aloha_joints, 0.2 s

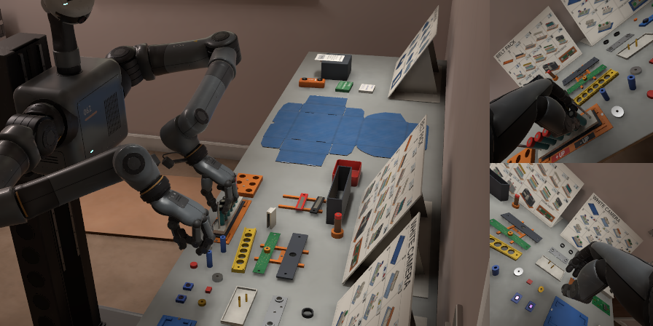R joints 2 81 6 131 65 -72 39, 515 -339 1011, 1 0 -100, 100 5 1, 24, tips 17 27 123, 25 67 125, 6 67 124, -13 40 67. L joints 93 42 -86 113 -125 79 -79, 466 -43 916, 4 -4 -100, -100 -4 -4, 9, tips 17 -33 123, 25 -61 125, 6 -55 124, -14 -43 57. Torso joints 613. Base. Camera 983 -1344 1789, -29 83 -47, 95 31 -3
[1.622, 0.730, -1.497, 1.979, -2.184, 1.374, -1.383, 0.09, 0.017, -0.033, 0.123, 0.025, -0.061, 0.125, 0.006, -0.055, 0.124, -0.014, -0.043, 0.057, 0.028, 1.407, 0.104, 2.280, 1.128, -1.258, 0.682, 0.25, 0.017, 0.027, 0.123, 0.025, 0.067, 0.125, 0.006, 0.067, 0.124, -0.013, 0.040, 0.067, 0.613, 0.000, 0.000, 0.000]

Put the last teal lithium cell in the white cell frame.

[1.624, 0.730, -1.496, 1.978, -2.183, 1.374, -1.384, 0.00, 0.018, -0.033, 0.123, 0.025, -0.060, 0.125, 0.006, -0.054, 0.124, -0.013, -0.043, 0.057, 0.028, 1.407, 0.104, 2.280, 1.128, -1.258, 0.682, 0.26, 0.017, 0.027, 0.123, 0.025, 0.067, 0.125, 0.006, 0.067, 0.124, -0.013, 0.040, 0.067, 0.613, 0.000, 0.000, 0.000]
